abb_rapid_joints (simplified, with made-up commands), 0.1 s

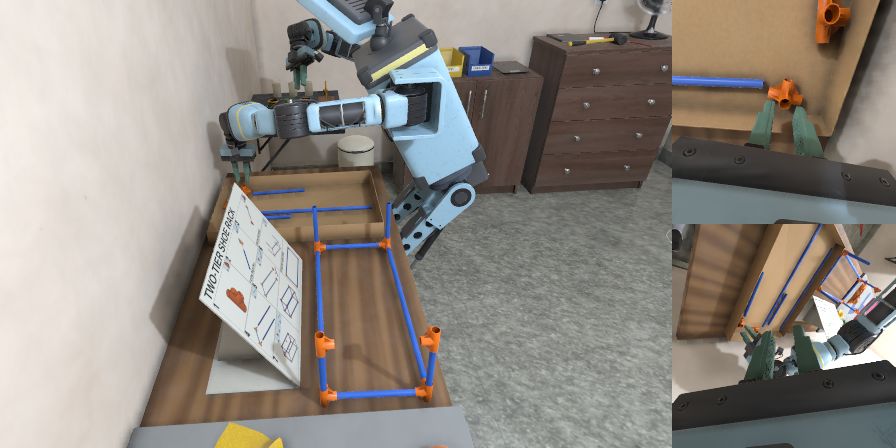R joints 122 60 -71 126 -59 64 23, 392 -117 333, 1 71 -70, -70 51 50, 23. L joints 117 13 -105 64 -84 76 -46, 612 83 70, 0 0 -100, 99 -12 0, 23. Torso joints 390. Base. Camera 306 1465 770, -1 -83 -55, -100 4 -3
T_ROB_R: MoveAbsJ [121.9,60.2,-70.9,126.3,-58.9,64.0,23.4], v10, fine, tool0;
T_ROB_R: g_MoveTo 23.3;
T_ROB_L: MoveAbsJ [117.2,12.5,-104.7,63.8,-84.4,76.1,-46.3], v10, fine, tool0;
T_ROB_L: g_MoveTo 23.3;
Set_torso [390.5];
Set_base [0.0,0.0,0.0];

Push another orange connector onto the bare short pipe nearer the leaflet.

T_ROB_L: MoveAbsJ [115.8,11.9,-105.0,62.3,-84.9,75.1,-47.9], v60, fine, tool0;
Set_base [0.0,0.1,0.0];
